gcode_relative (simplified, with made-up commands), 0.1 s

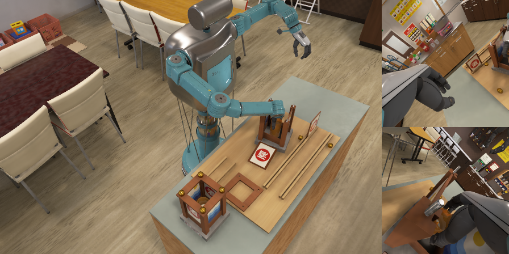R 486 35 944, 0 0 -100, -21 98 0, 70, tips 15 4 125, 21 89 125, 4 89 125. L 400 360 1154, 0 0 -100, -100 0 0, 20, tips 15 -29 124, 21 -64 125, 4 -64 125. Base. Camera 978 -998 2101, -52 45 -73, 72 69 -10

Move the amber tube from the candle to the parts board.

T1 G91 G1 X0.0 Y0.0 Z0.0 A0.0 B0.0 C0.0 S69.1
T1 M100 (thumb) 0.0 2.0 0.0
T1 M100 (index) 0.0 -2.6 0.0
T1 M100 (middle) 0.0 -2.8 0.0
T2 G91 G1 X0.0 Y0.0 Z0.0 A0.0 B0.0 C0.0 S19.9
